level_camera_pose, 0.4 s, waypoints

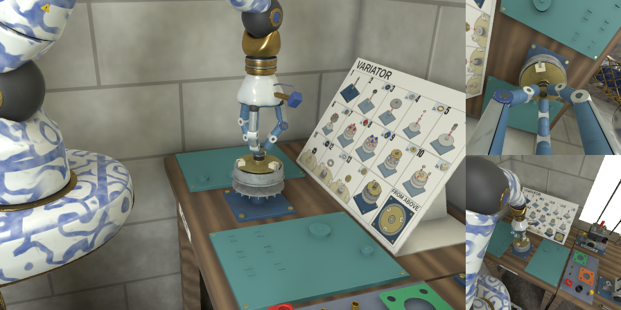R 52 328 809, 0 100 0, -98 0 -18, 14, tips 0 -15 146, 13 7 146, -12 8 146. Base. Camera 1265, 0 40 92, 100 0 0
R513582452500600500402500482014t500500500i500500500m500500500 B500500500

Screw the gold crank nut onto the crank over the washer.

R513582452500600500418500557000t500512494i485491491m514491491
